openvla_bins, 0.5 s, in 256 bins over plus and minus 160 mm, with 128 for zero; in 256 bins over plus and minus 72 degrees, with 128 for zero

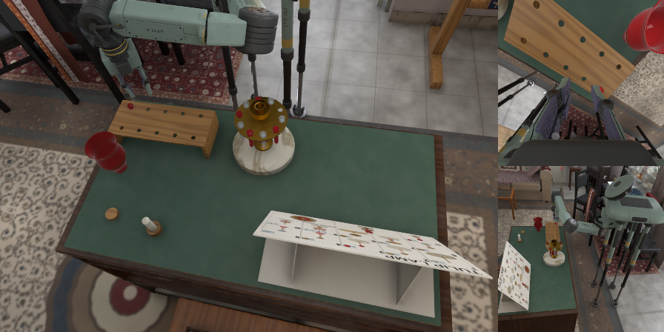R -315 -221 983, 9 47 88, -93 36 -10, 36. Base. Camera 920, -9 -47 -88

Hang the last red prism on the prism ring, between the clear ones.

83 134 170 130 137 145 76 128 128 128
